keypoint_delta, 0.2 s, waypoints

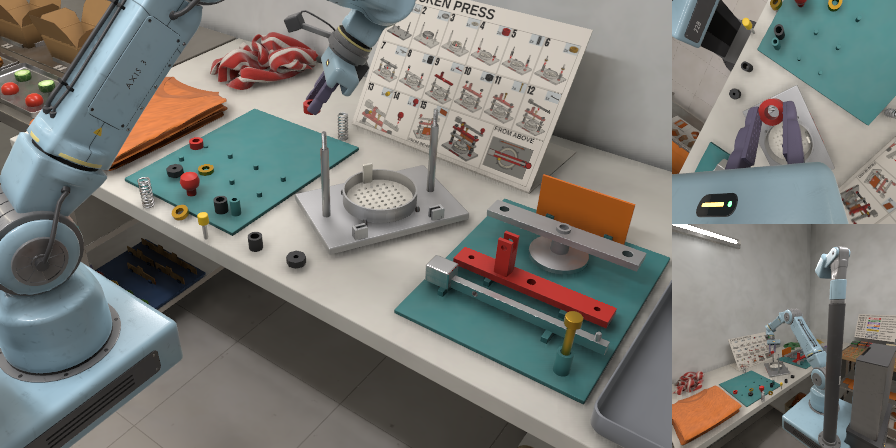R -45 518 1057, -57 82 -7, -10 1 99, 25. Base. Camera 1580, -1 59 81, 100 2 0

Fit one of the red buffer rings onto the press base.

R530500473498500524503500474
